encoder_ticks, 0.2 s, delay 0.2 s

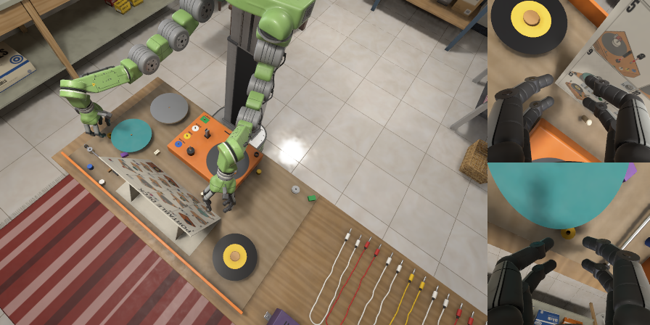R joints 2 65 5 38 127 139 95, 706 -220 77, -1 0 -100, 87 50 -1, 39, tips 18 -28 147, 18 27 147, -18 27 147, -18 -27 147. L joints 20 22 49 59 137 124 -114, 661 411 134, 47 17 -87, 60 -78 17, 42, tips 18 29 146, 18 -29 146, -18 -30 147, -18 30 147. Torso joints 638. Base. Camera 876 588 1114, -39 -20 -90, -61 78 10
2071,2789,2104,2480,3490,3626,3128,39,18,-28,147,18,27,147,-18,27,147,-18,-27,147,2278,2294,2607,2720,3603,3459,756,42,18,29,146,18,-29,146,-18,-30,147,-18,30,147,638,0,0,2048

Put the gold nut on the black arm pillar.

2074,2762,2070,2507,3546,3553,3178,38,18,-28,147,18,27,147,-18,27,147,-18,-27,147,2278,2294,2607,2720,3604,3459,757,42,18,29,146,18,-29,146,-18,-30,147,-18,30,146,638,0,0,2048
